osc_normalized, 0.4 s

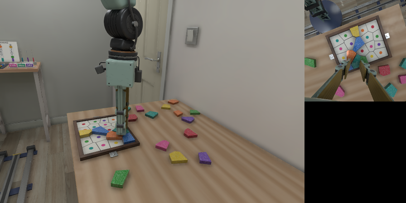R 645 230 46, 0 0 -100, 48 88 0, 38. Camera 470 -276 356, 47 81 -37, 88 -48 7

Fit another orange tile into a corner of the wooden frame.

[0.099, 0.054, 0.147, -0.012, -0.017, -0.052, 0.27]
